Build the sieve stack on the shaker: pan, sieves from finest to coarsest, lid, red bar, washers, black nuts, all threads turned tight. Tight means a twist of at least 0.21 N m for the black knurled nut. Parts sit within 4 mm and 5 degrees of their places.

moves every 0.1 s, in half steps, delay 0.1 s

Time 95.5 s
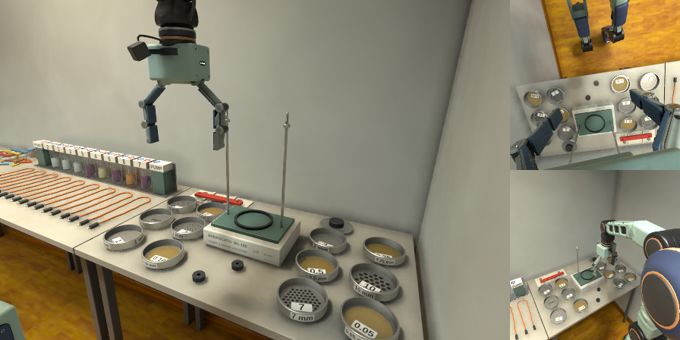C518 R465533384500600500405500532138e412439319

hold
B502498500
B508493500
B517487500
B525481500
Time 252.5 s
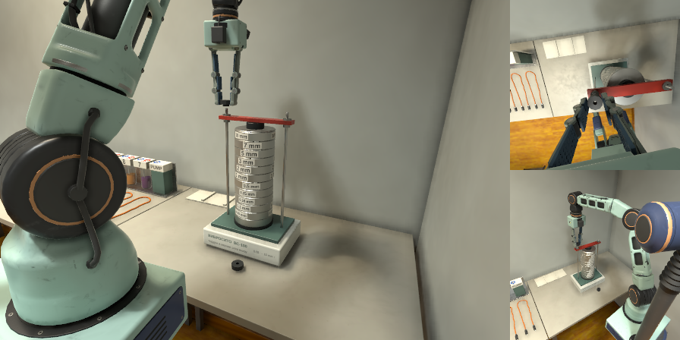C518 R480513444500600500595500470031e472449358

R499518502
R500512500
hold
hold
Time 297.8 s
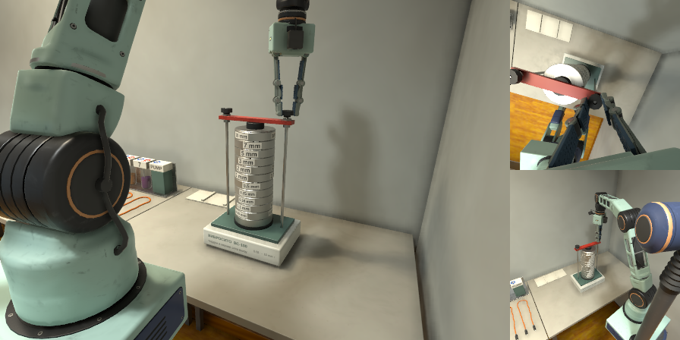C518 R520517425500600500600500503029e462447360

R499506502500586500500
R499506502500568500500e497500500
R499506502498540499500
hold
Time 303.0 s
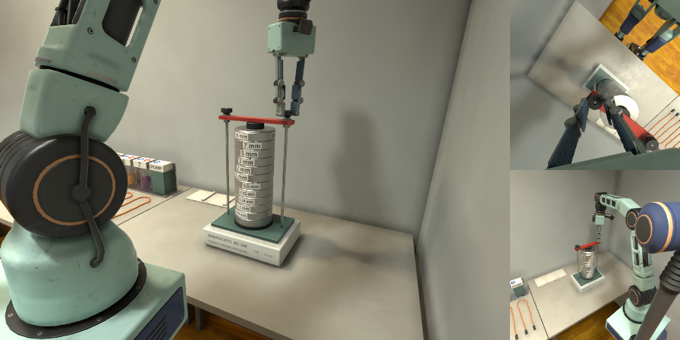C518 R520517425500600500408500460030e471447353

R500500503500602500500
R500500503500602500500
R502500504500602500500
R502500504500604500500
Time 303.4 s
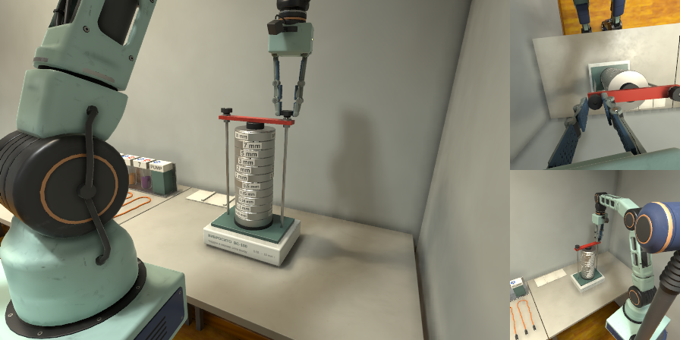C518 R520517425500600500407500537030e469447354

R502500504500602500500
R503500503501602498500
R503500503501602498500
R503500503498604499500
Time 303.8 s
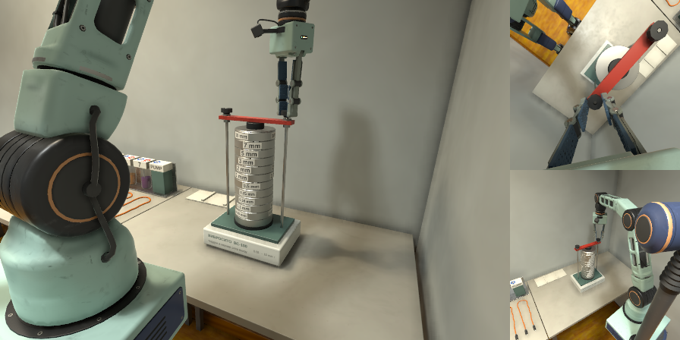C518 R520517425500600500459500591030e467447356

R503500503498604499500
R502500501500604497500
R502500501500604497500
R502500501500602500500
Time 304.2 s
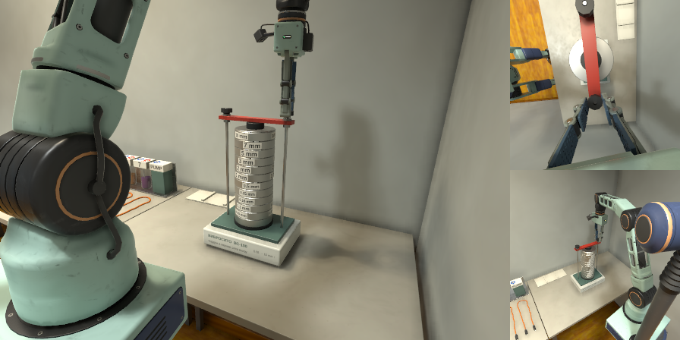C518 R520517425500600500537500593030e465447357

R502500501500602500500
R502500501498604499500
R502500501500602500500
R500500500501602498500
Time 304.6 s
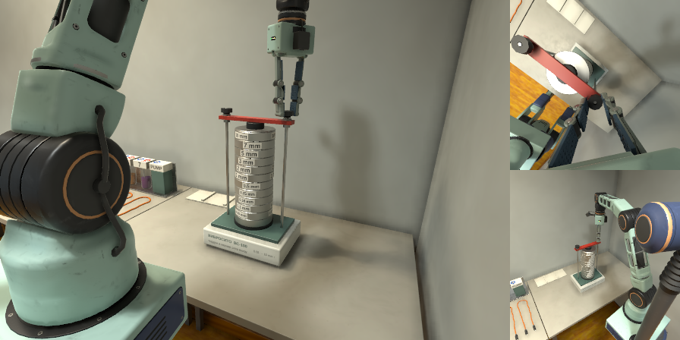C518 R520518425500600500592500540030e464447359

R500500500498602499500
R500500500500600500500
R500500500501586498500
R500500500500568500500
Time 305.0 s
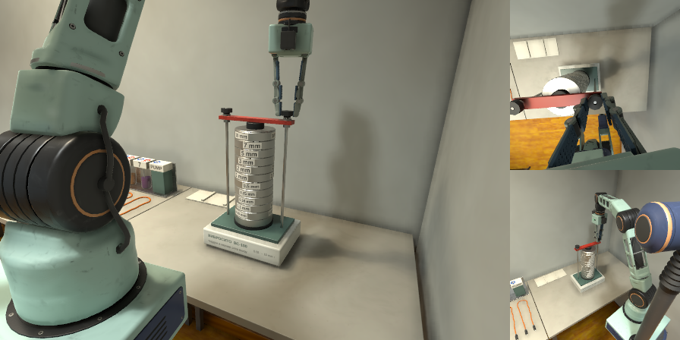C518 R520518425500600500594500466030e461448361

R500500500498538499500
hold
R499498502500502500500
hold
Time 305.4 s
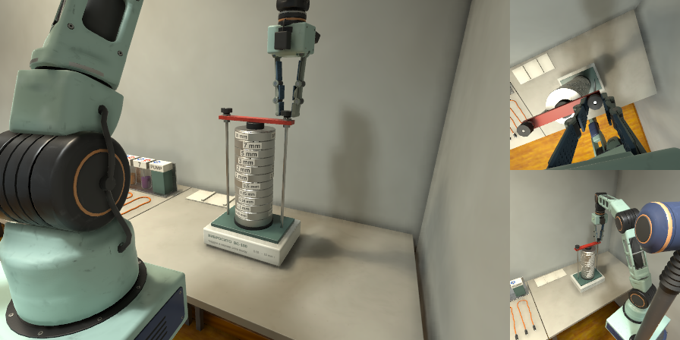C518 R520518425500600500583500445030e460448362

hold
R499498502500500500512
hold
hold
R501502498
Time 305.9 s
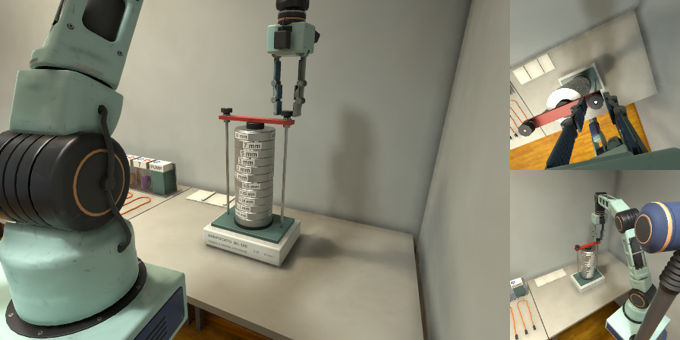C518 R520517426500600500583500445043e460448362

R501502498500492500500
R501500498500456500500
R501500498500418500500
R501500498500400500500
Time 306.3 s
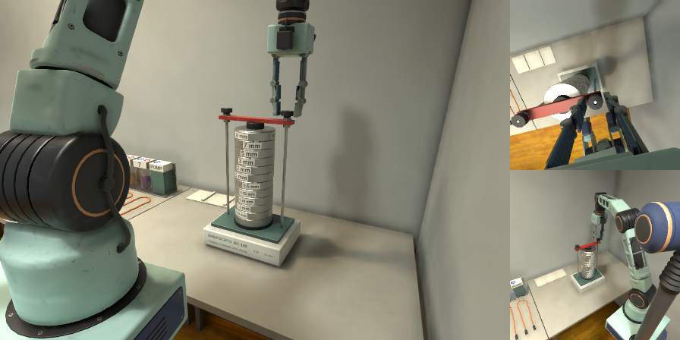C518 R520518425500600500594500465043e461448362

R500500500500396500500
R500500500500398500500
R500500500500398500500
R500500500500396500500
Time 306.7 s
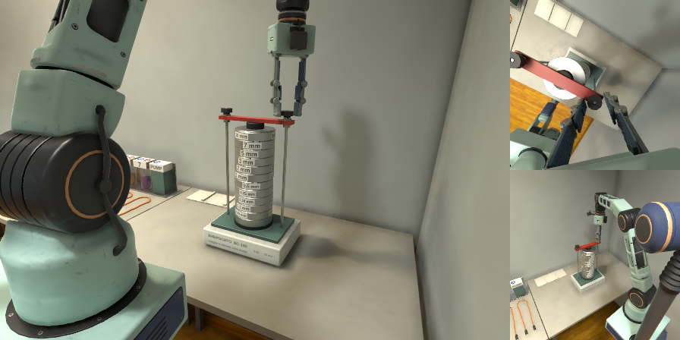C518 R520518425500600500591500542043e463447360

R500500500500396500500
R500500500500396500500
R501500498499396502500
R500500500499398502500
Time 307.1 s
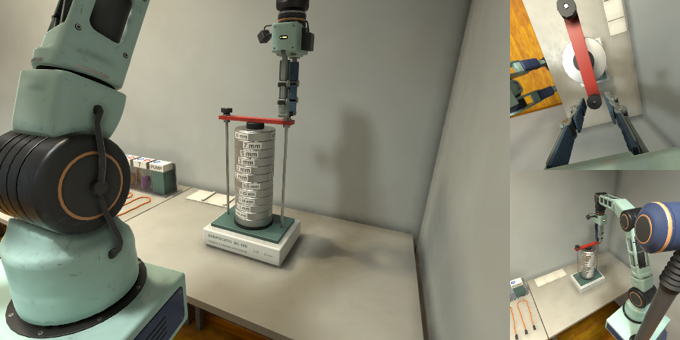C518 R520517425500600500534500594043e465447358

R500502500500396500500
R500500500500396500500
R500500500500396500500
R500500500500398500500
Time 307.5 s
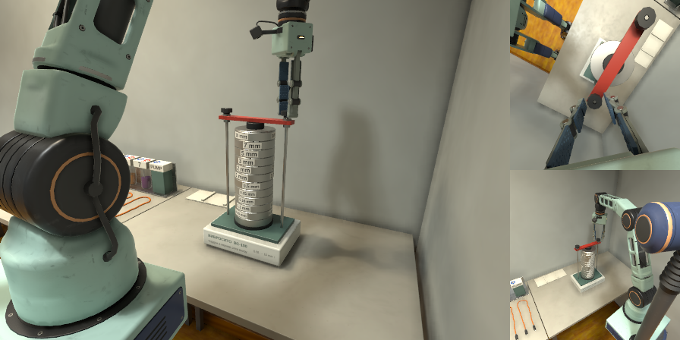C518 R520517425500600500457500590043e467447357

R501500498500396500500
R500500500500396500500
R500500500500396500500
R500500500500396500500
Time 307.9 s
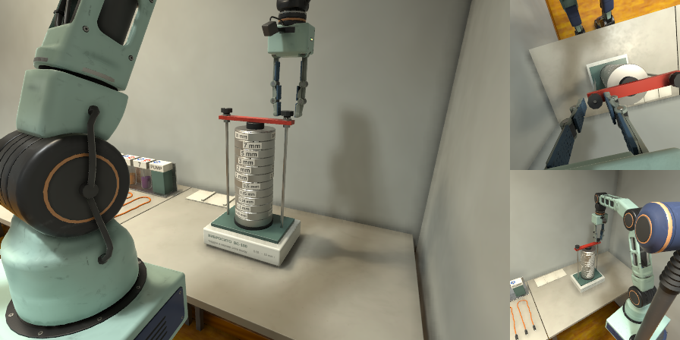C518 R520518425500600500406500533043e469447355

R500500500499396502500
R500500500499396502500
R500500500500398500500
R500500500502398501500
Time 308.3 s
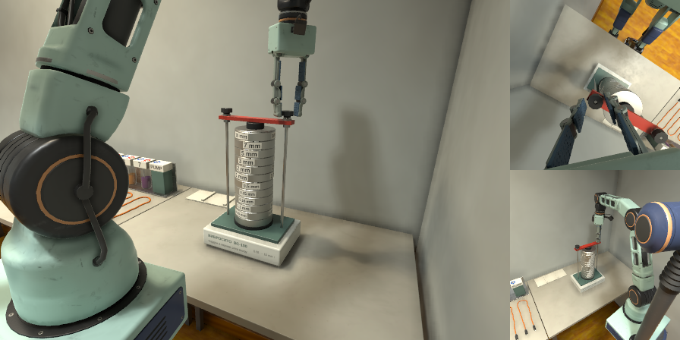C518 R520518425500600500410500456043e471447354

R500500500502400501500
R501500498500418500500
R500500500500438500500
R500500500500468500500
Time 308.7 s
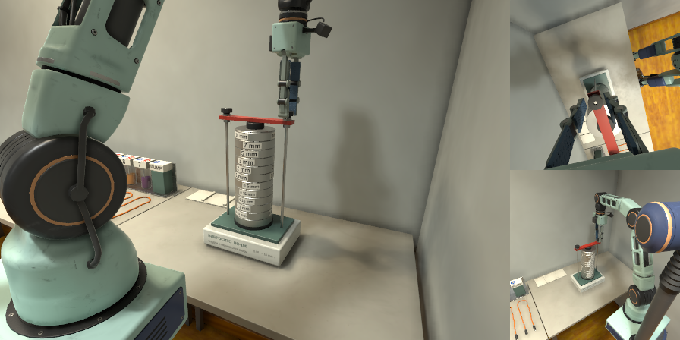C518 R520517425500600500457500409043e473447353

R500500500500490500500
R500500500
R500500500500500500477
hold
